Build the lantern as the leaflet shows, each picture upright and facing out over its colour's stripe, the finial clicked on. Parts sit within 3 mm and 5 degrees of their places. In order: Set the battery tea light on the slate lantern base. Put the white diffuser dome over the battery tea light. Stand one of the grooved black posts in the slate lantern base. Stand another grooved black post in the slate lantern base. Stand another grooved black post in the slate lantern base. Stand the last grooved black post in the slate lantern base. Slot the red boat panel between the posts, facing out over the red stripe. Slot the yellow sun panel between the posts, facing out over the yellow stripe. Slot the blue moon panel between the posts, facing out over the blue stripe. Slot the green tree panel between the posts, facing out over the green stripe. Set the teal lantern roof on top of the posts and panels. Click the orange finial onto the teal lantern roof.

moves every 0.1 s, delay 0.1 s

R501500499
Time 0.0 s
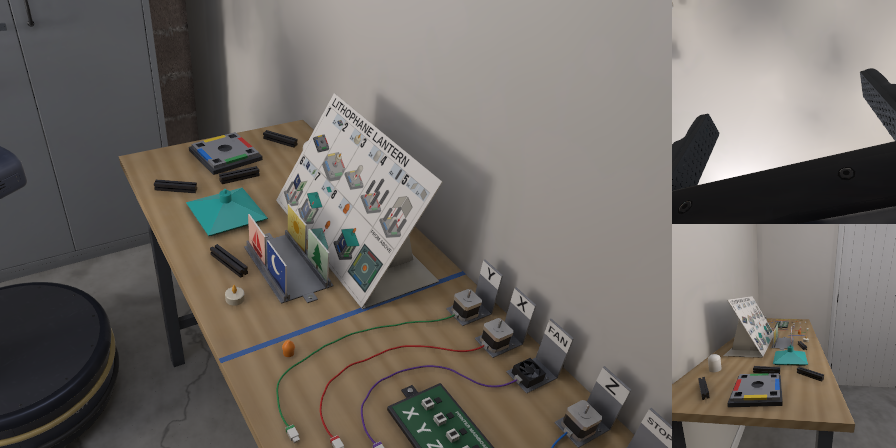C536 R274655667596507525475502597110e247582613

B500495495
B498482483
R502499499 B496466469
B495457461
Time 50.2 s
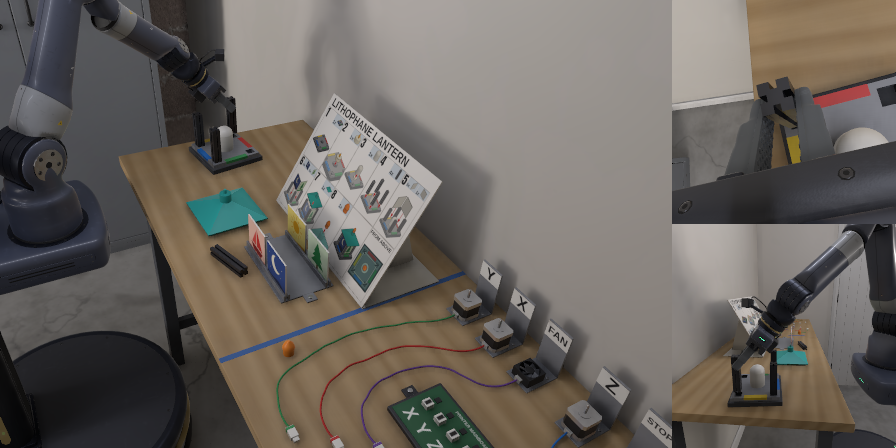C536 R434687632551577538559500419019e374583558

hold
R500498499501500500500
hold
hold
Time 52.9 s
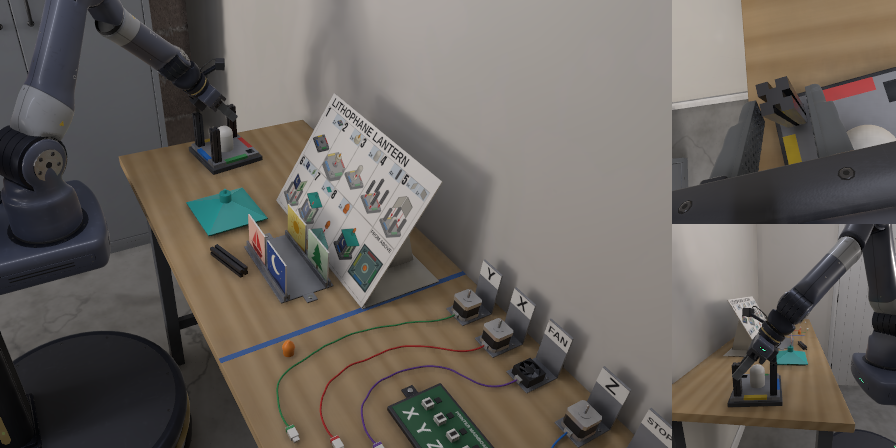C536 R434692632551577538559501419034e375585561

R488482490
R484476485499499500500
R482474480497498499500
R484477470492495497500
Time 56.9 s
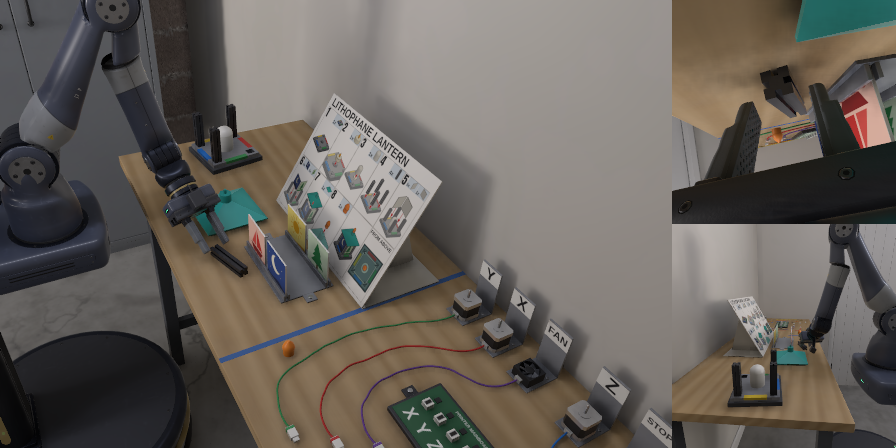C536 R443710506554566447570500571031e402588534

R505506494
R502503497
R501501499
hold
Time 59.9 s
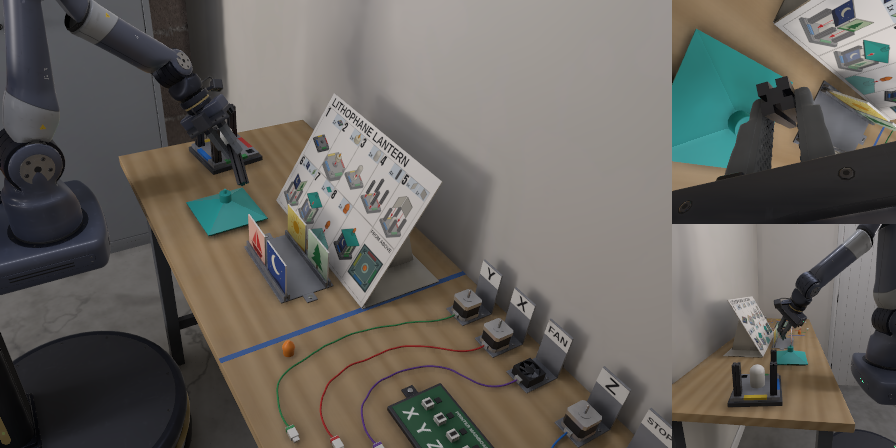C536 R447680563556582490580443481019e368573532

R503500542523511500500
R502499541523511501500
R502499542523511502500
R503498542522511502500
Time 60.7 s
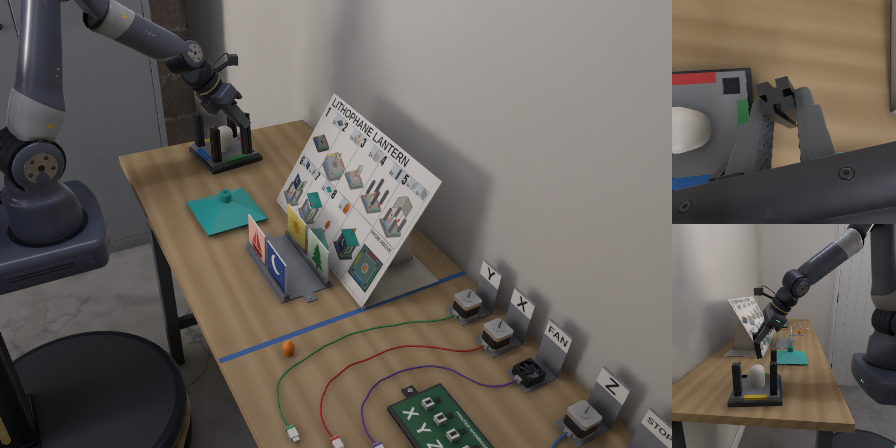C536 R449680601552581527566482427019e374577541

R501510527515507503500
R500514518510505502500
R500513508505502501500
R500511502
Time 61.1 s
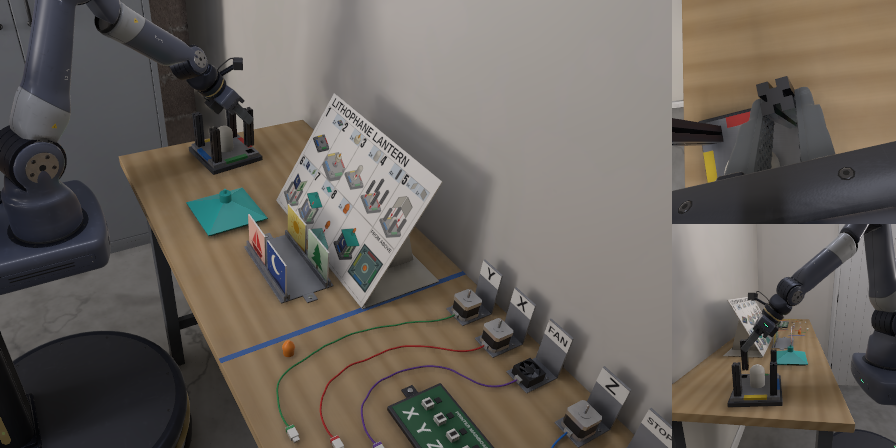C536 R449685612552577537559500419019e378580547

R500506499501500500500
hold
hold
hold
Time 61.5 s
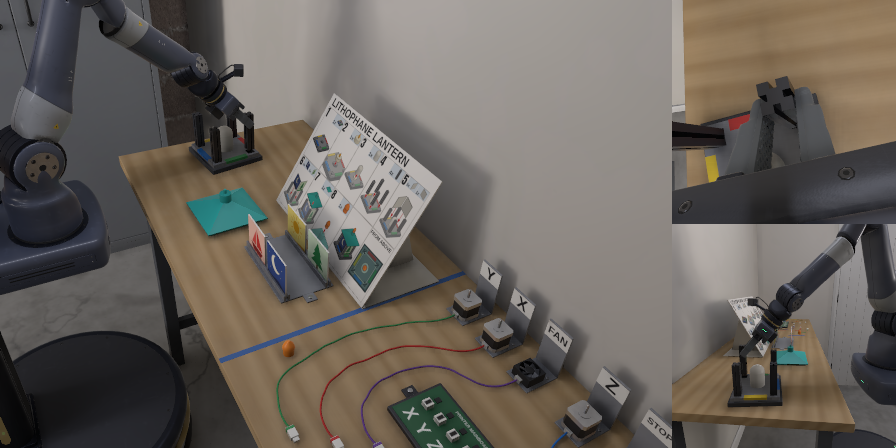C536 R449687612551577538559501419019e379581548

R500501498
R501503498
R501505499
R500505499
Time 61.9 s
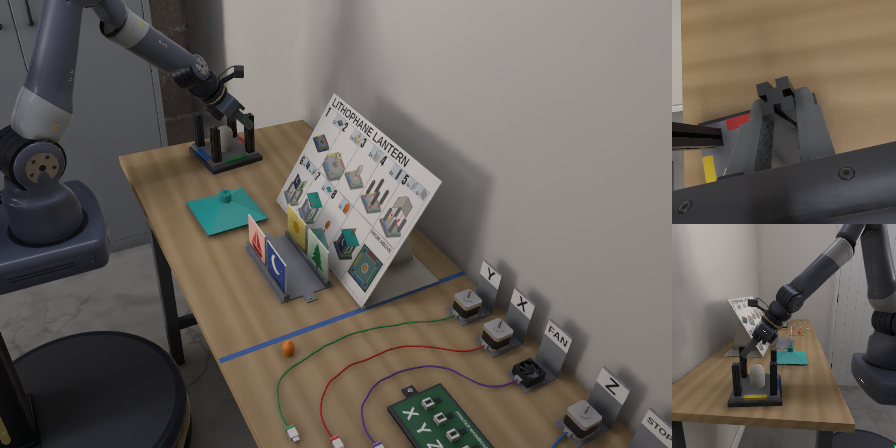C536 R449689612551577538559501419019e380581549

R499505499
R499505499
R500505499
R500505499
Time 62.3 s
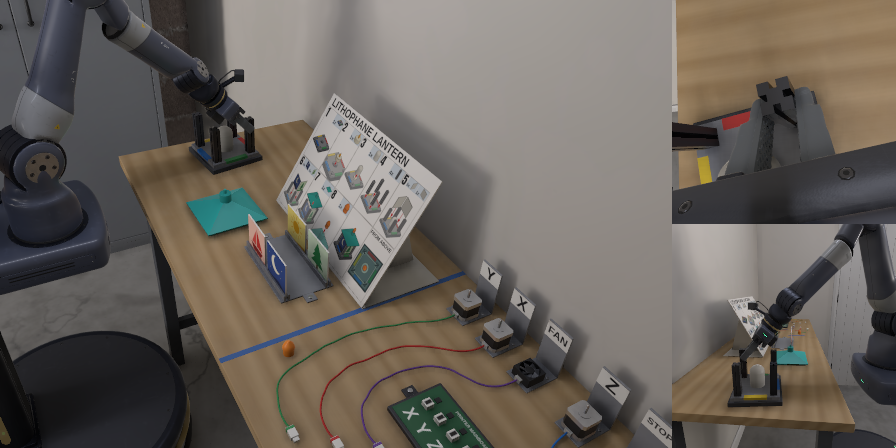C536 R449691612551577538559501419019e381582550

hold
hold
R499500499500500500515
hold
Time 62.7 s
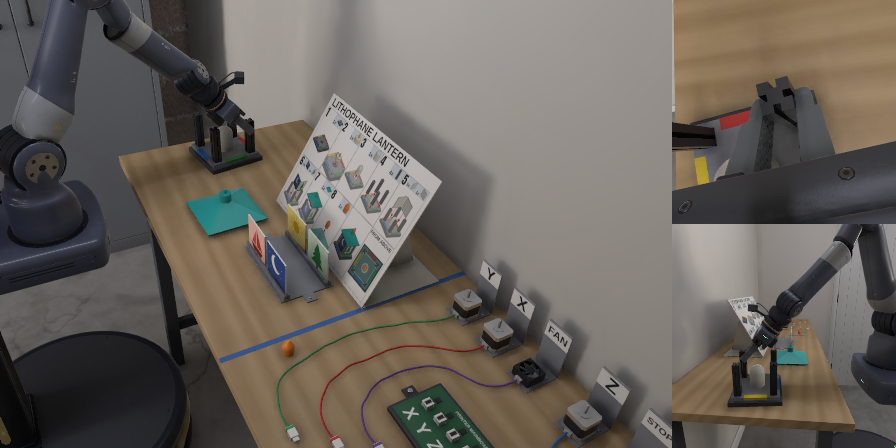C536 R449692612551577538559501419020e382582550

hold
hold
hold
hold
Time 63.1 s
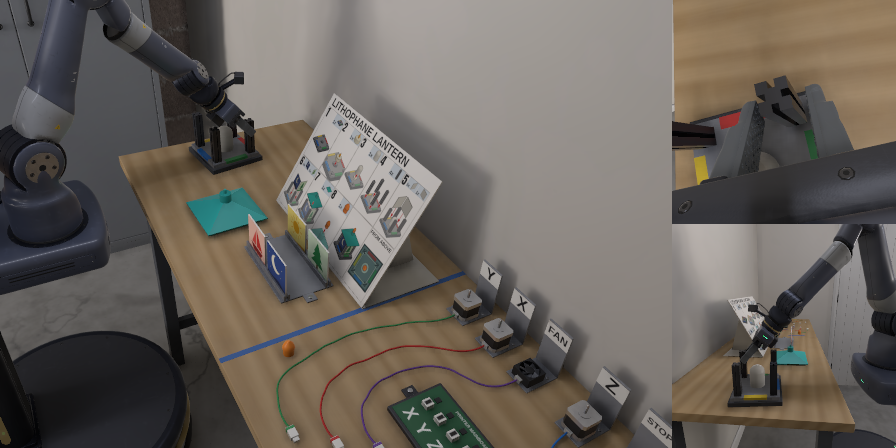C536 R449692612551577538559501419034e382582550

hold
hold
hold
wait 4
R494491495
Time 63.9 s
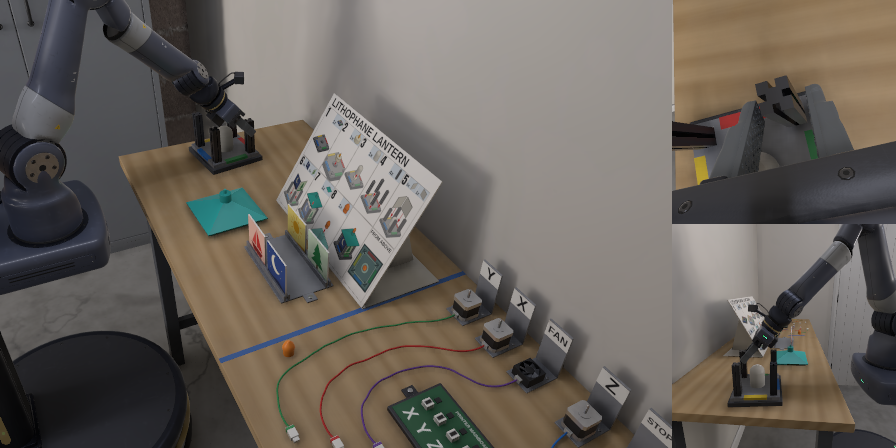C536 R449692612551577538559501419034e382582550

R488482490
R485476485500502500500
R486474479500504501500
R493477468500510503500
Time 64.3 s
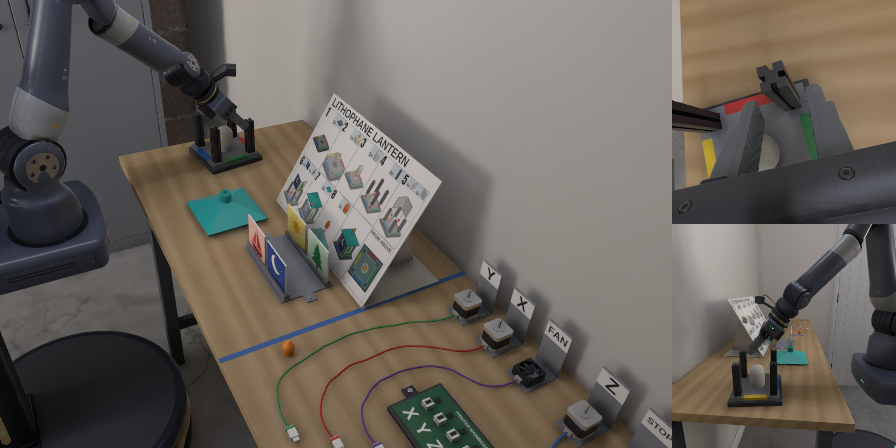C536 R443683606552577537556501417034e373576542

R501482457500517504497
R508487450500522503500
R512491447500525503500
R513494447500526503500
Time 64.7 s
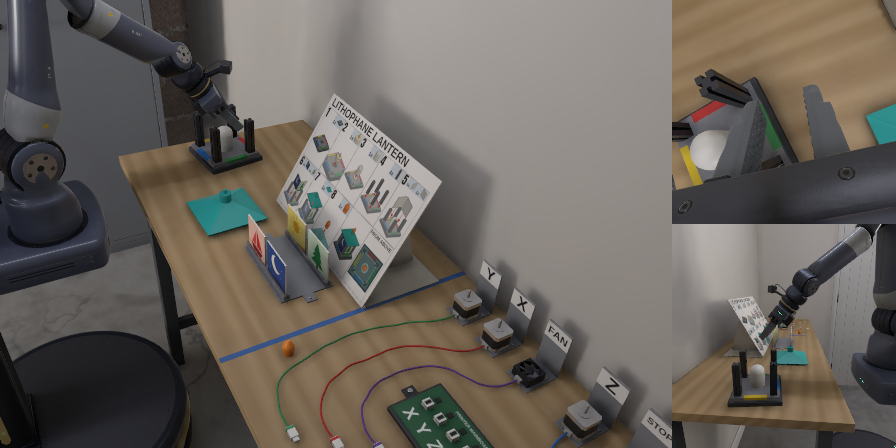C536 R447677585557580520529504404031e367573532

R513495447500526502497
R512496448500527502500
R511497449500527502500
R510499449500526501500
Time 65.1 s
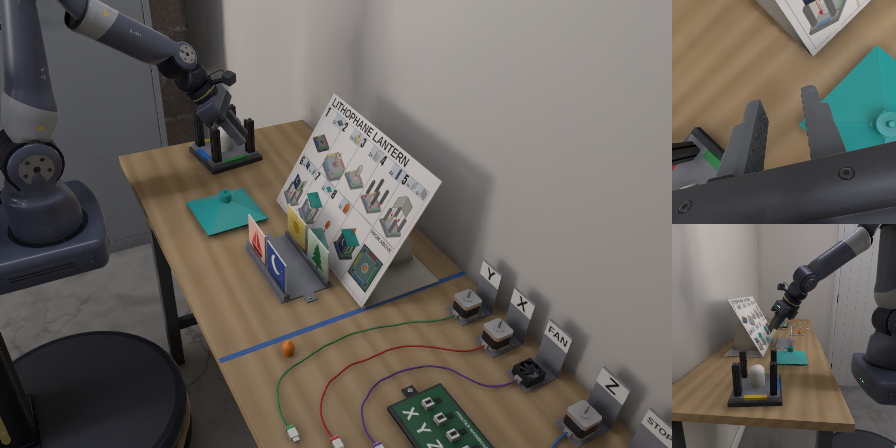C536 R453675563557582498489505401028e367572528

R509499451499526501500
R508499451499527502500
R507500452500526502497
R506501452500526502500
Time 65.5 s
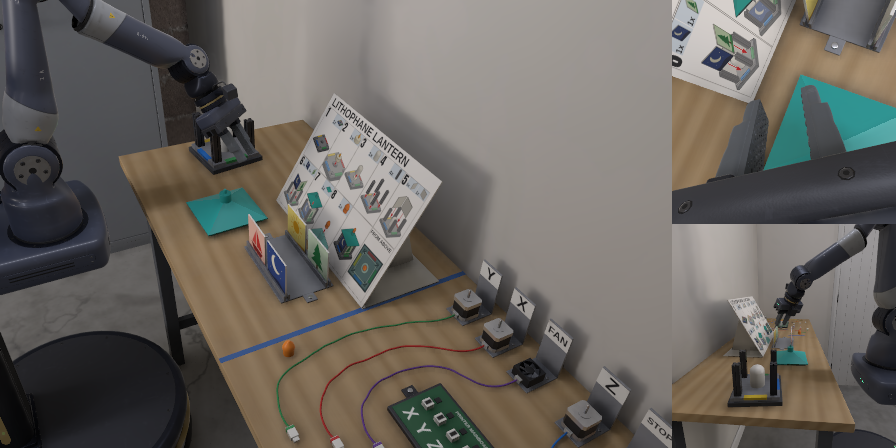C536 R457675542549584476451504413026e370573527

R505501452499526502500
R505504452499525502500
R505506453500524502500
R506511457500521501500
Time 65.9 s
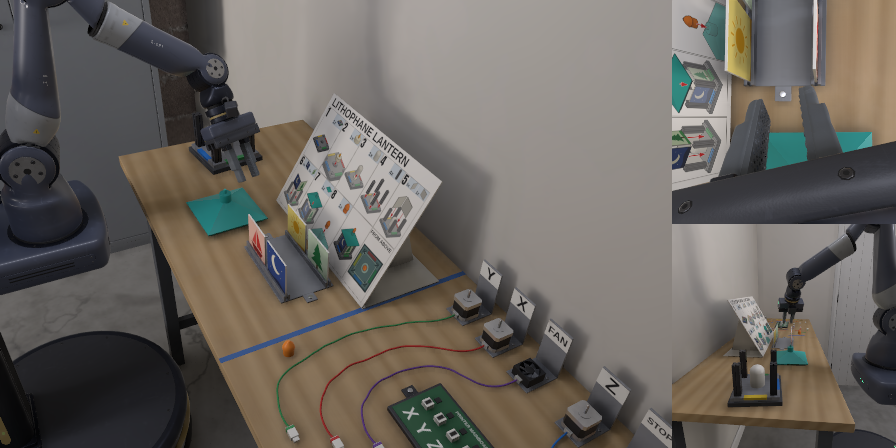C536 R460677522534585460422501437025e377575526

R506516462500517501500
R505518472500510501500
R505517483500505500500
R502510492
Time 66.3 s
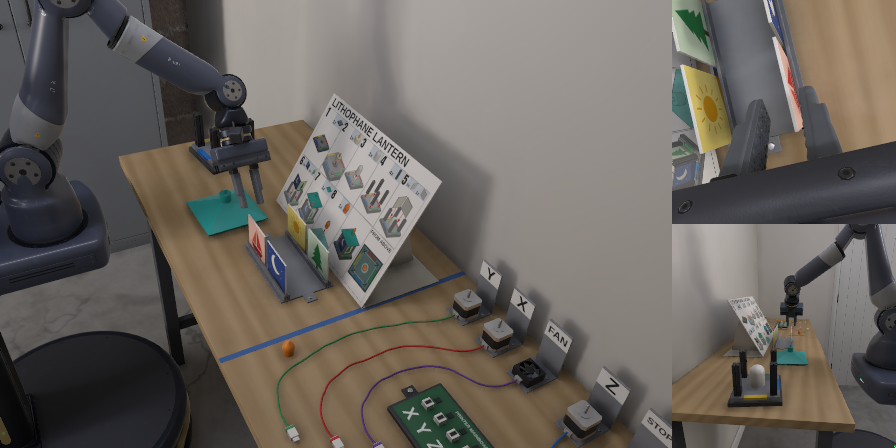C536 R463684509525586455412500452025e387578524

R500503498
hold
hold
hold
R502507495
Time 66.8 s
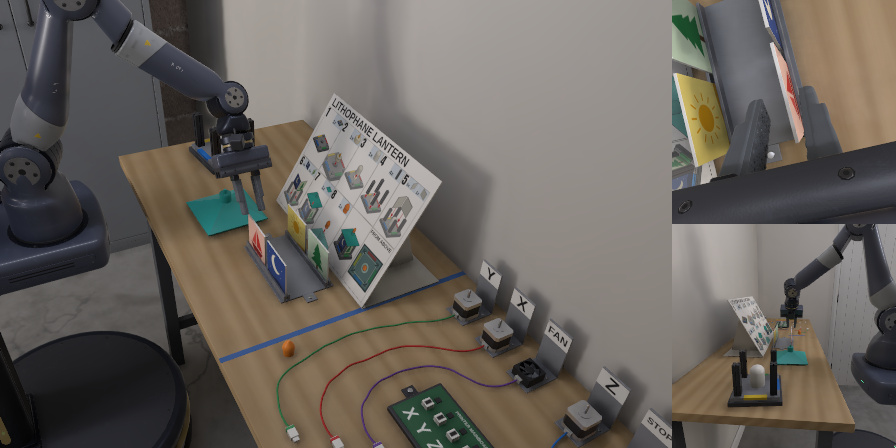C536 R463685509525585455412500452025e388578524

R504514491
R505518489
R505518489500500500491
R504516491
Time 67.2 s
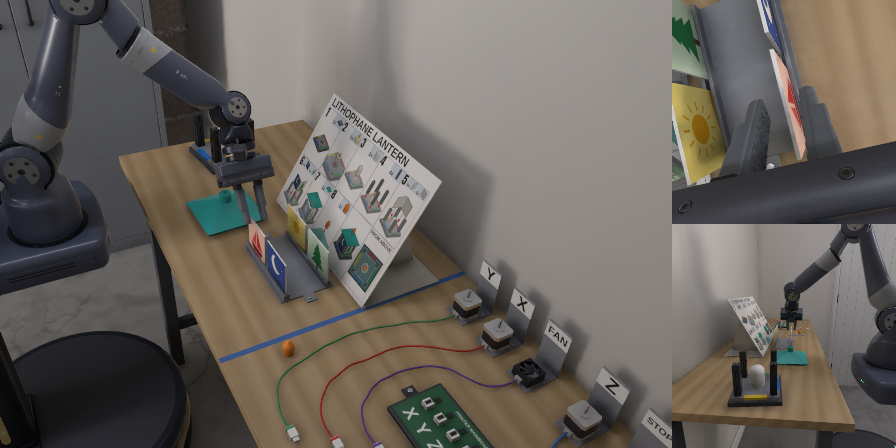C536 R465691505525586455412500452025e394581523

R503513493
R502508495
R501504497
hold
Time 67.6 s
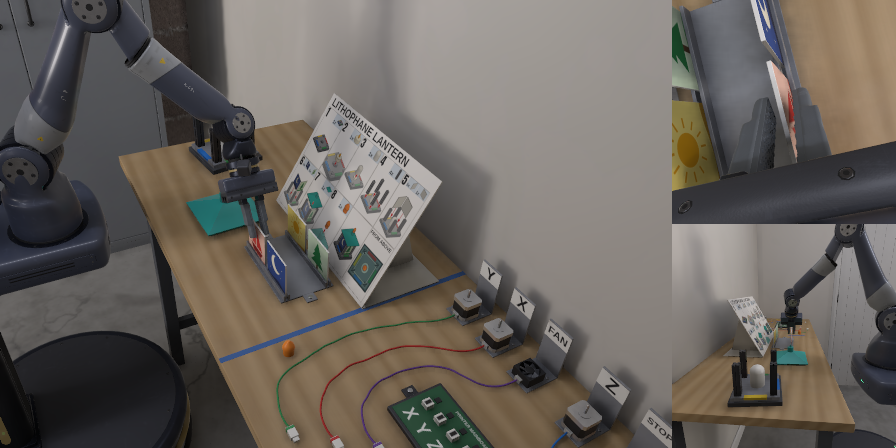C536 R467696502525586454412500452016e397583523

R500500500
R500500500500500499484
hold
hold
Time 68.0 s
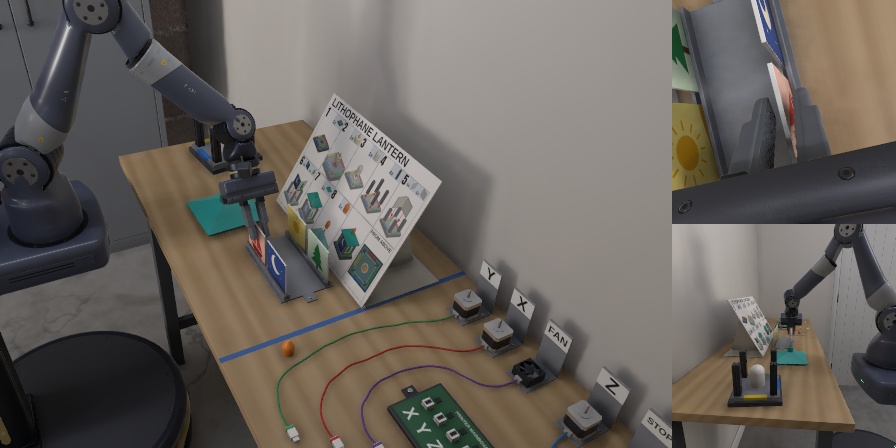C536 R467697502525585455412501452011e397583523

hold
hold
hold
R499489500
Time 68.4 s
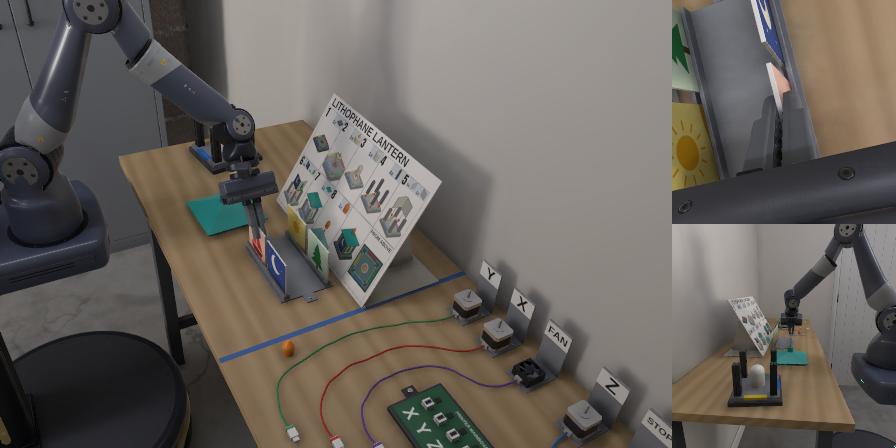C536 R467697502526585454412501452003e397583523

R500477501500499500500
R500469506500495500500
R501466513501490501500
R501469521501484501500
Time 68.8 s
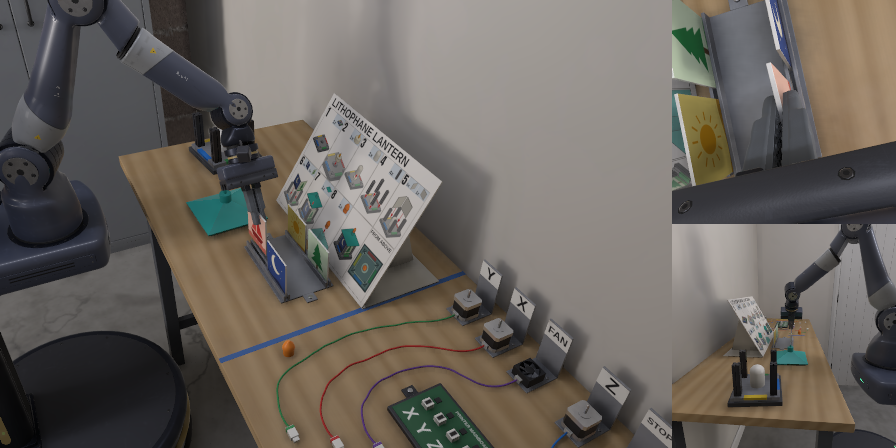C536 R467685505529586457416500445002e388578522

R502474528501479501500
R502479533501475501500
R502483535501474501500
R501486535501475500500
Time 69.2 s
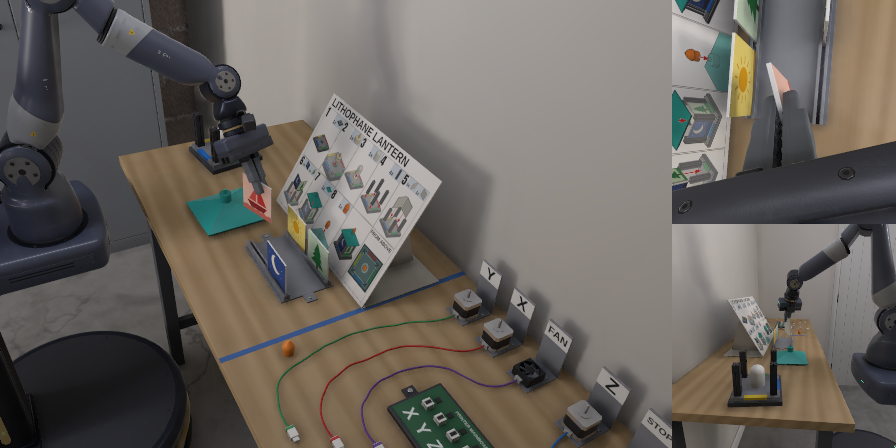C536 R468675519540586470441500420002e378575523

R500487535501475500500
R499488536501475500500
R499489537501475500500
R498489538500474500500
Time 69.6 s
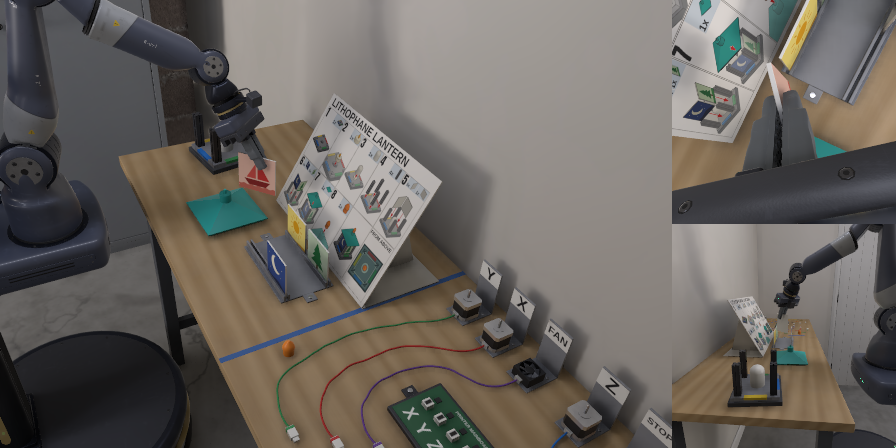C536 R467670535549587488475501403002e371573523

R497489537500474500500
R496489537500475500500
R496490538500475500500
R496491538500474500500
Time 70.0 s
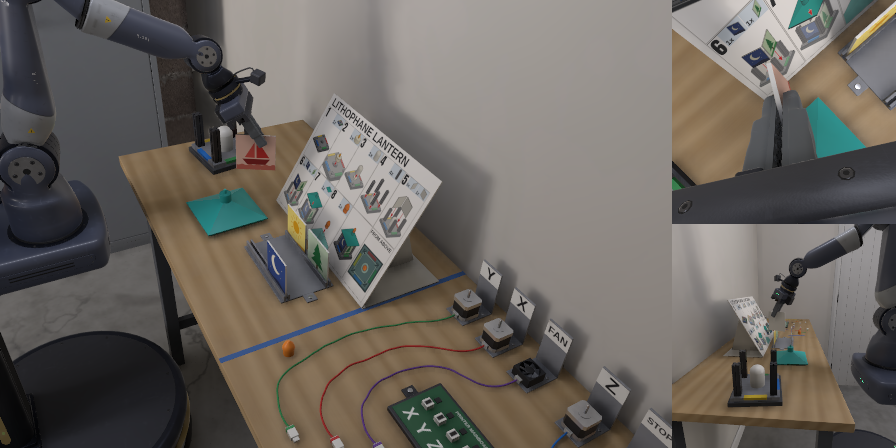C536 R465665552550586507513500401002e367572523

R495491539500474500500
R494491538500475500500
R493492537500475500500
R493492536501474500500
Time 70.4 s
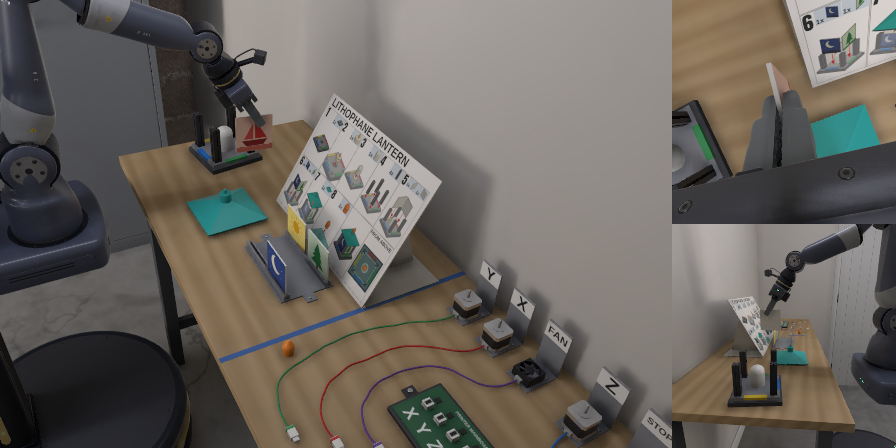C536 R462662569544586525549500413002e367572525

R492493536501474500500
R492493535501474500500
R491494535501474500500
R491494534501474500500
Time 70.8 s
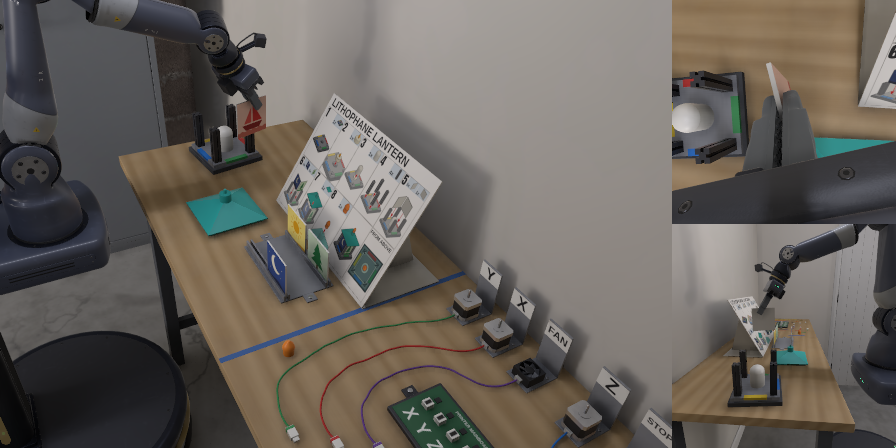C536 R458659584531586541579501438002e371573527

R490494532501475500500
R490494531502475500500
R490496530502474500500
R490496529502474500500
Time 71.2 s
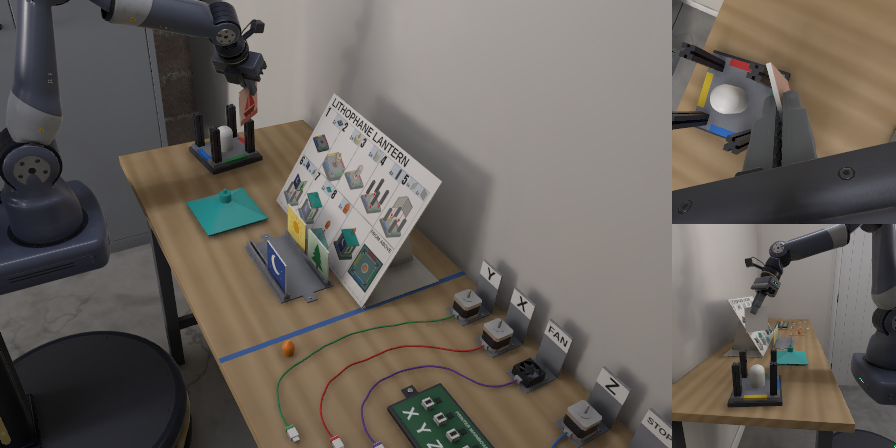C536 R453656598513585551596502473002e377575531

R489496529502475500500
R488497528502475500500
R488498527502475500500
R488498526503475500500
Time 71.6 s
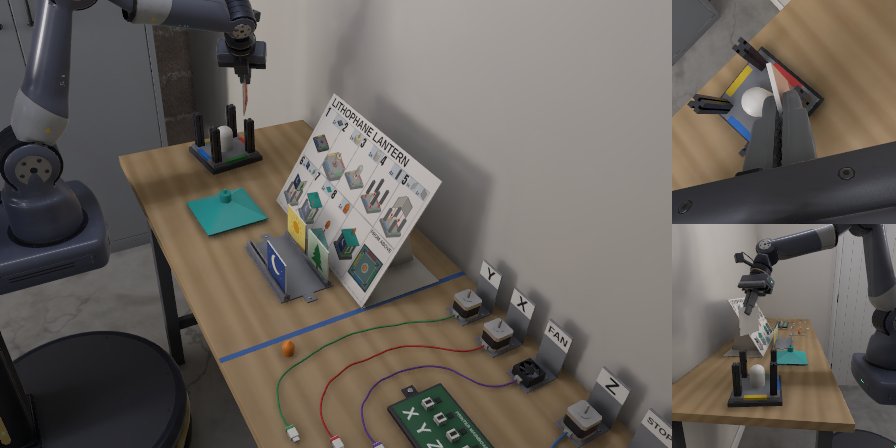C536 R447655611492584554599502511002e384579538

R489500525503475500500
R489503524503476500500
R489507522502478500500
R490513517502482500500
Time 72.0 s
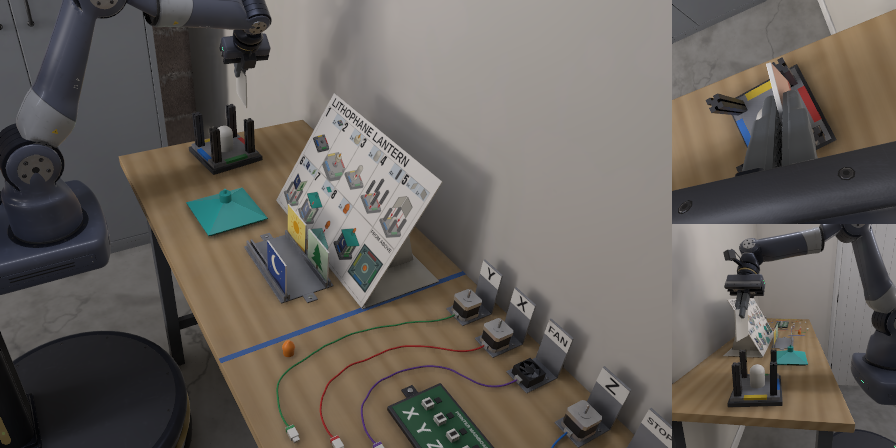C536 R442657622473582550589501546002e392585546

R492518512502486500500
R496518506501492500500
R498514502
R499508500
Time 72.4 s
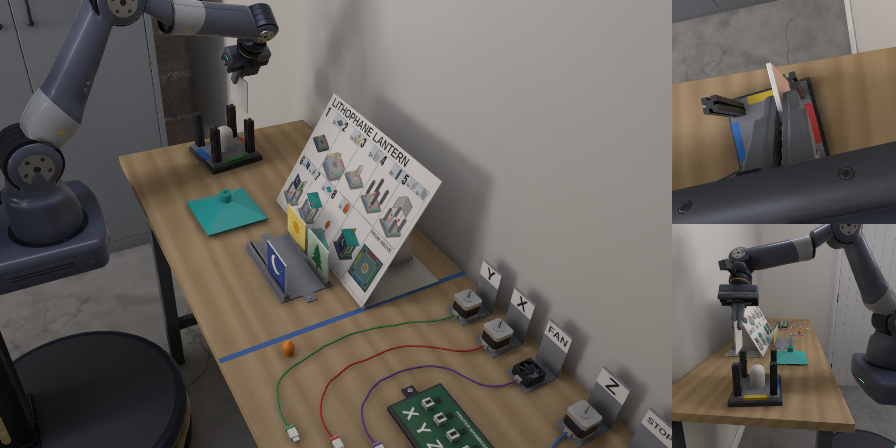C536 R440664626466581547582501558002e396590551

hold
hold
R500499498
hold
hold
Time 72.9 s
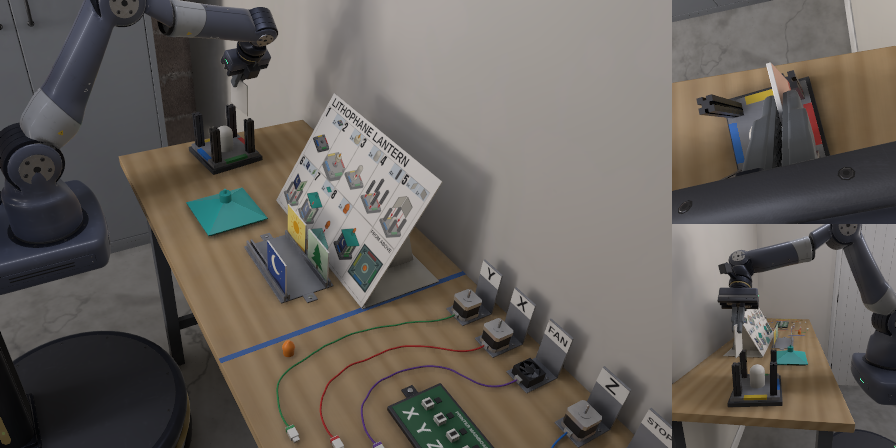C536 R440665626466581547582500558002e396590551

R499500499
R499502499
R499504499
R499505499
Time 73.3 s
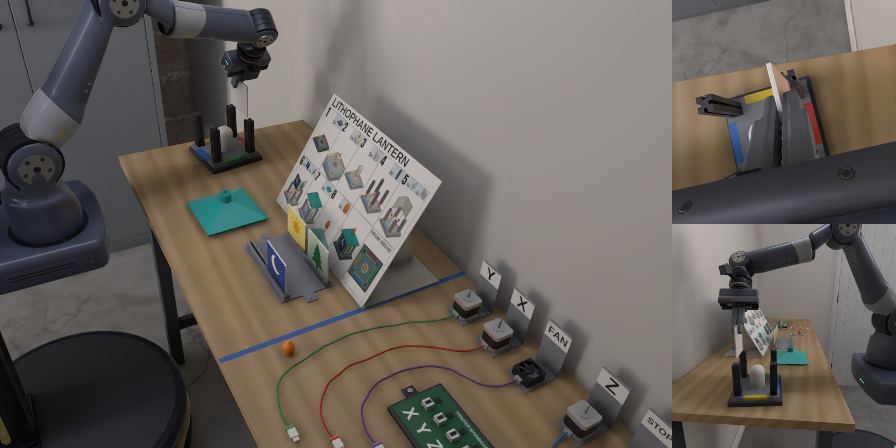C536 R440666625466581547582501558002e396590551

R499504499
R500503498
R500502498499499499500
R499503500497499498500
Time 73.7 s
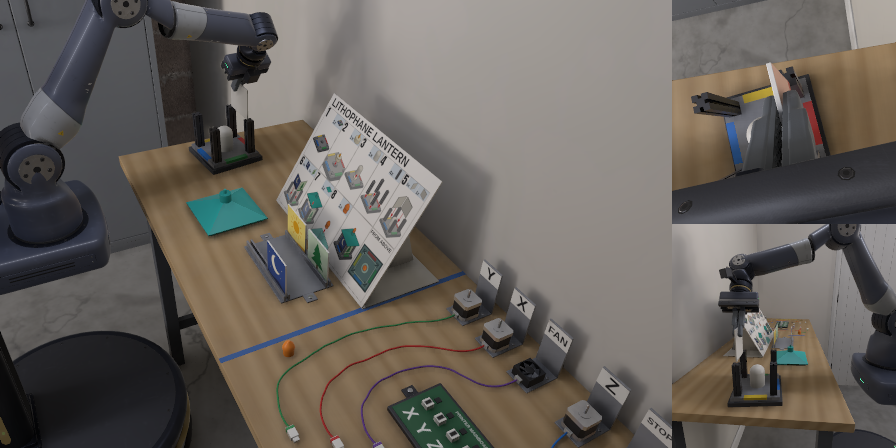C536 R440668625466582547581500558002e397590551

R498503501497500498500
R498503501498501498500
hold
hold
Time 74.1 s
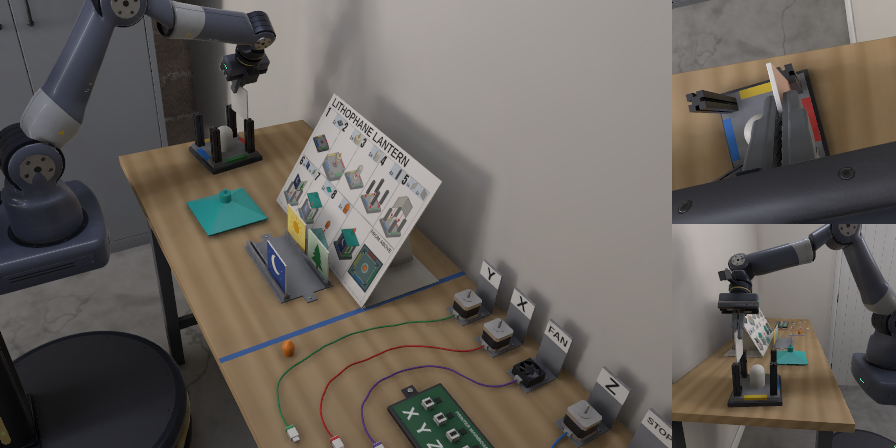C536 R440670626469584544582500558002e396590552

hold
R499506500499499500500
R498514500498499499500
R499521500499500499500
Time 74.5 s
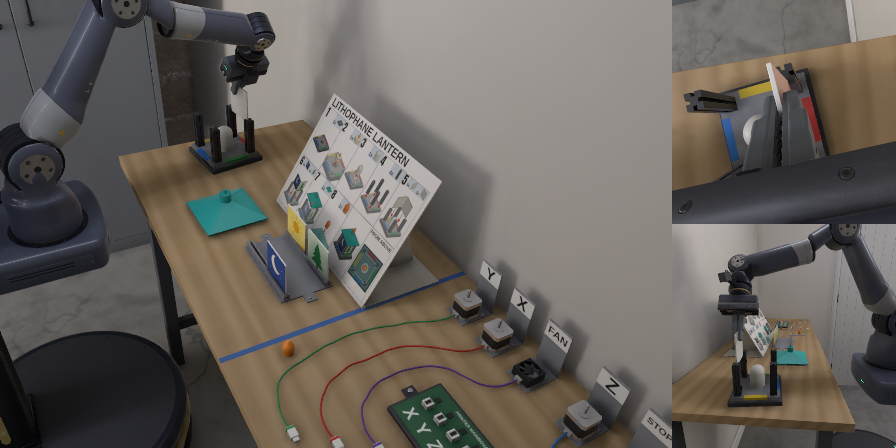C536 R439673626469585543581501558002e396591553

R499524499
R500526498
R500526499
R499524499
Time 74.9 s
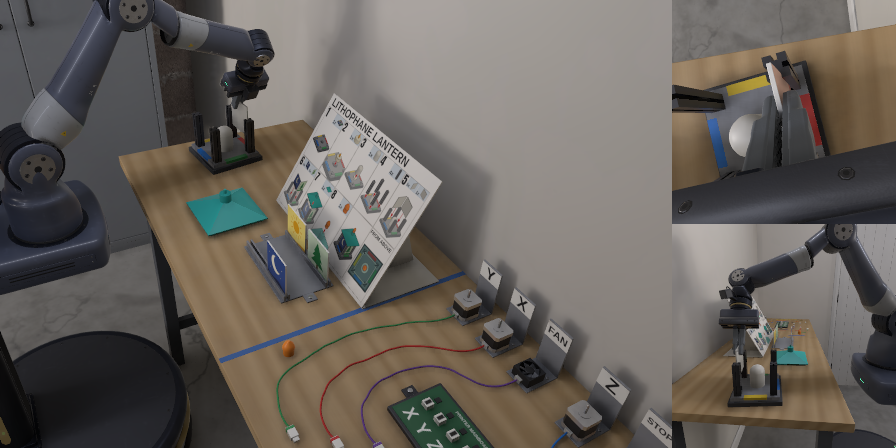C536 R440684626469585543581500558002e399594555

R499518499
R500512499
R500508499
R499504499
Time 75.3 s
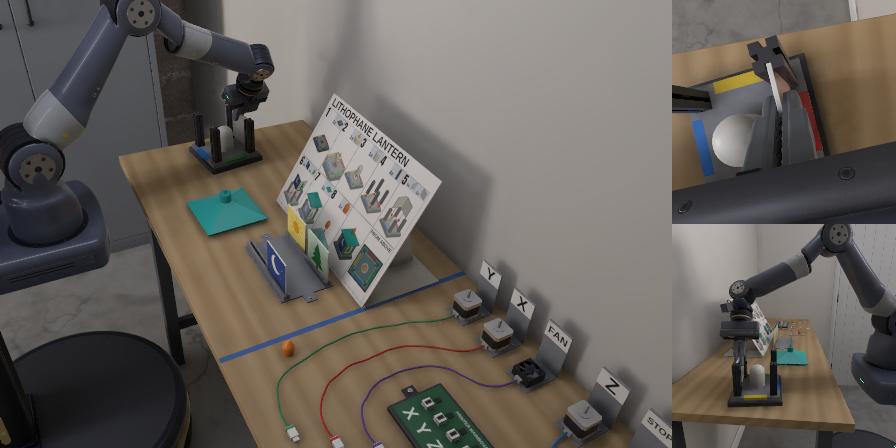C536 R439691626469585543581500558002e401597557

R499502499
hold
hold
R499500498500500500514
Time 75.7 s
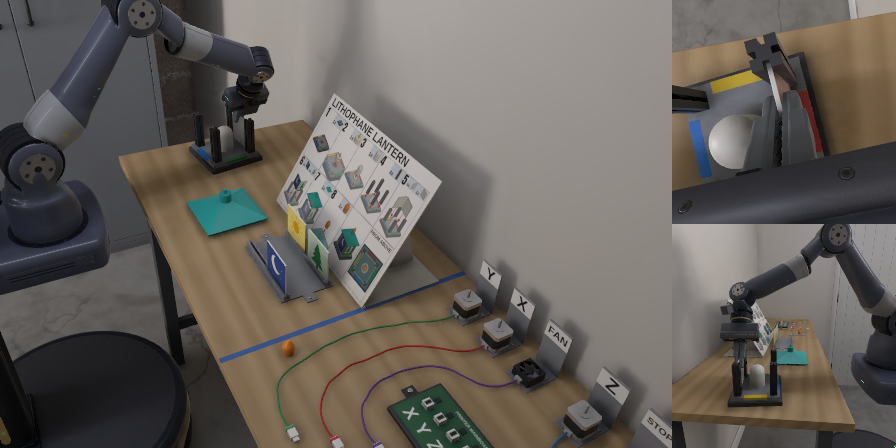C536 R439692626469585543581500558002e401597557

hold
R500499499
hold
hold
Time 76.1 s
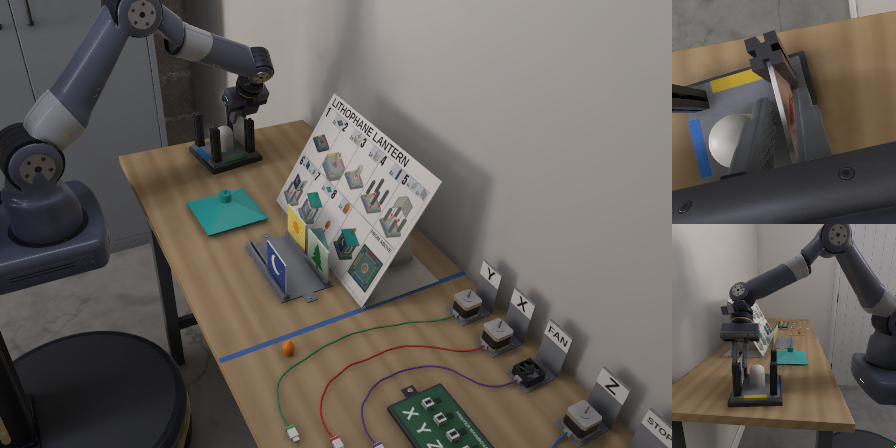C536 R439692626469585543581500558016e401597557

hold
R501489496
R504477492
R508469486
R510468479499500500500
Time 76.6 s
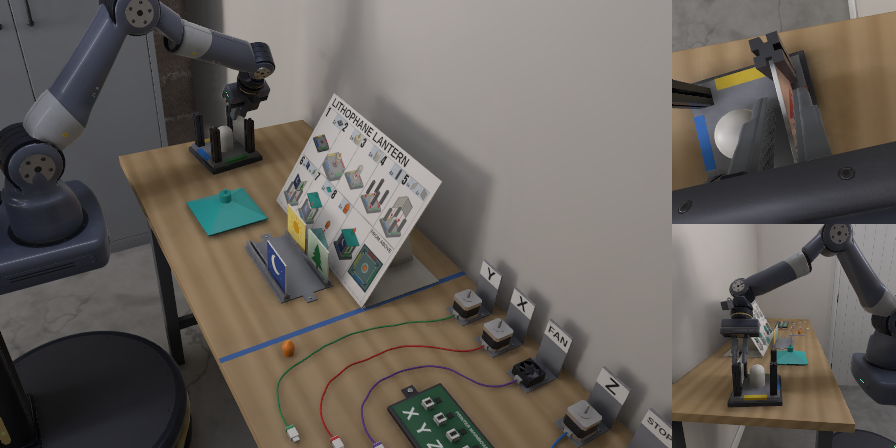C536 R441685624469585543581500558016e400594554

R514473468498501499500
R517480457496501498503
R520487449495501498500
R520493446495502498500
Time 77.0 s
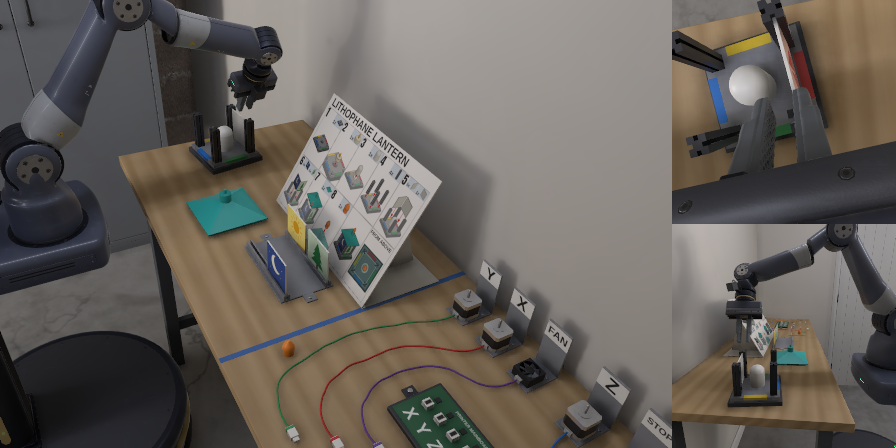C536 R448675609472587540582501557019e399589545

R520496444494502497500
R520497444494502496503
R520498445493502496500
R520498443493501496500
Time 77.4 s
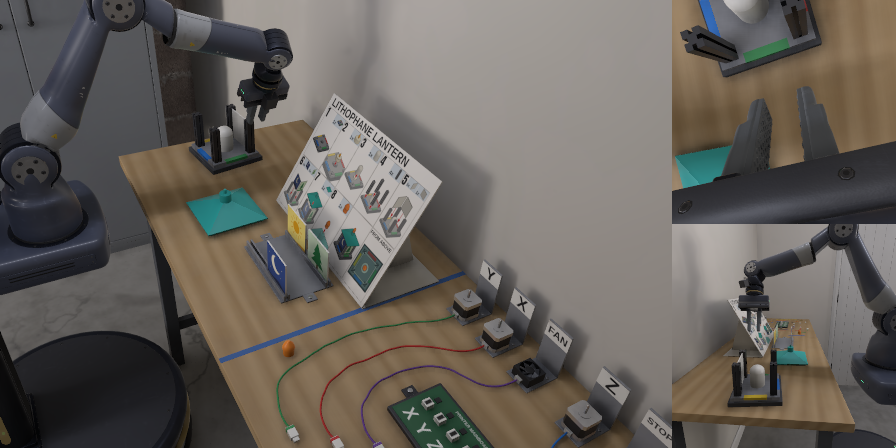C536 R459673585477592533584501554022e400587536

R520499444493501496500
R520499444492502496503
R519499444491502496500
R519499444491502495500
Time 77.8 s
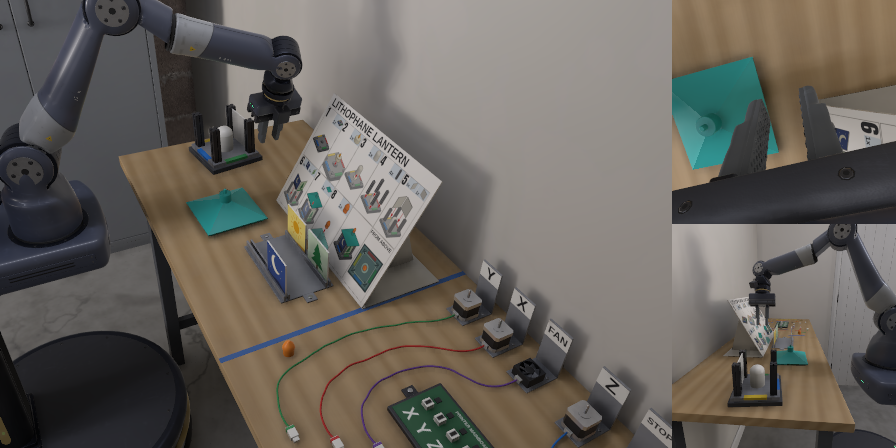C536 R469673561484596523585502552025e402587529

R519499444491502494500
R519500443491502494500
R519502444491502495500
R518505446491502495500
